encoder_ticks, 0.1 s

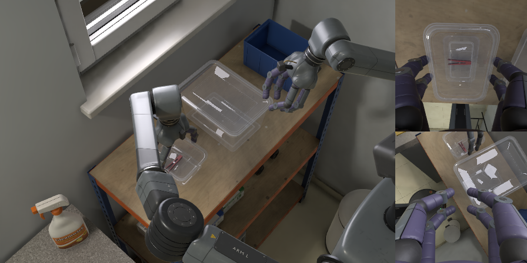R joints 32 74 -7 137 101 -89 84, 512 -217 1229, 27 40 -88, 87 -50 4, 26, tips 22 -23 176, 22 22 176, -22 23 176, -22 -23 176. L joints 108 21 -120 66 -65 76 -49, 698 45 1068, 2 0 -100, 4 -100 0, 133, tips 22 76 177, 22 -77 176, -22 -77 176, -22 76 176. Torso joints 718. Camera 38 614 2441, 39 -41 -83, -74 -67 -2
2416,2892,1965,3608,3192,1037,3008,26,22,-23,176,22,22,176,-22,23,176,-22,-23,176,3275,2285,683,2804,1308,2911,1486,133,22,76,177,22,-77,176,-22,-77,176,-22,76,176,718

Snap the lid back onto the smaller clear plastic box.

2432,2882,1951,3600,3188,1028,3009,26,22,-23,176,22,23,176,-22,23,176,-22,-23,176,3266,2284,682,2802,1307,2909,1483,118,22,35,177,22,-12,171,-22,-12,171,-22,12,171,717
